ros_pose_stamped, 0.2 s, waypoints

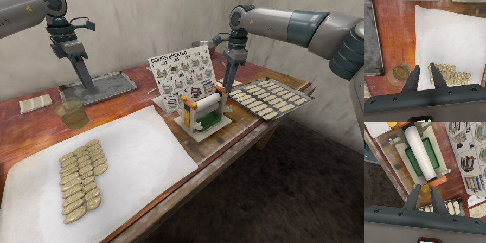R 742 -206 190, 0 0 -100, 100 7 0, 35. L 643 361 239, 0 0 -100, -68 -73 0, 35. Base. Head 0 42. Camera 140 1 517, 74 0 -67, 0 -100 0
right_pose: {position: {x: 0.7420, y: -0.2056, z: 0.1897}, orientation: {x: -0.682, y: -0.732, z: -0.002, w: 0.001}}
right_gripper: {position: 0.0352}
left_pose: {position: {x: 0.6432, y: 0.3605, z: 0.2392}, orientation: {x: 0.930, y: -0.367, z: 0.002, w: 0.001}}
left_gripper: {position: 0.0352}
base: {forward: 0.0000, left: 0.0000, turn_left: 0.000}
head: {pan: -0.001, tilt: 0.732}

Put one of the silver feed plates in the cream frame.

right_pose: {position: {x: 0.7288, y: -0.1778, z: 0.2249}, orientation: {x: -0.557, y: -0.830, z: -0.001, w: 0.001}}
left_pose: {position: {x: 0.6427, y: 0.3610, z: 0.2395}, orientation: {x: 0.929, y: -0.370, z: 0.003, w: 0.001}}
head: {pan: -0.003, tilt: 0.732}
